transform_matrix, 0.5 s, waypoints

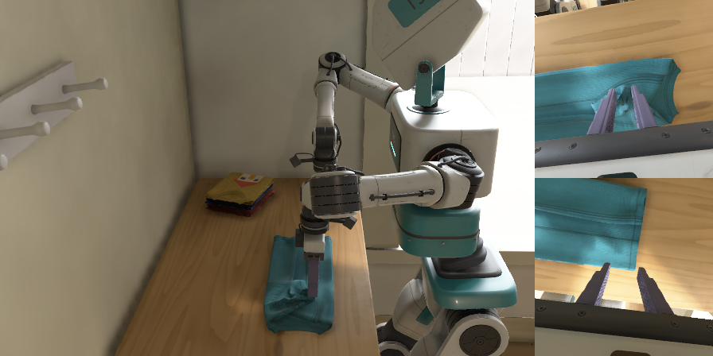R 316 -147 81, 1 0 -100, 0 -100 0, 52. L 347 144 50, 3 1 -100, 0 100 1, 28. Base. Camera 329 1361 887, 9 -91 -40, -100 -8 -4
right matrix: 1.000 -0.004 0.005 0.316 -0.004 -1.000 0.003 -0.147 0.005 -0.003 -1.000 0.081; gripper: 0.052
left matrix: -1.000 -0.003 0.031 0.347 -0.002 1.000 0.007 0.144 -0.031 0.007 -0.999 0.050; gripper: 0.028
base: 0.000 0.000 0.000

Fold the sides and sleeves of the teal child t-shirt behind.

left matrix: -1.000 -0.002 0.005 0.347 -0.002 1.000 0.003 0.145 -0.005 0.003 -1.000 0.033
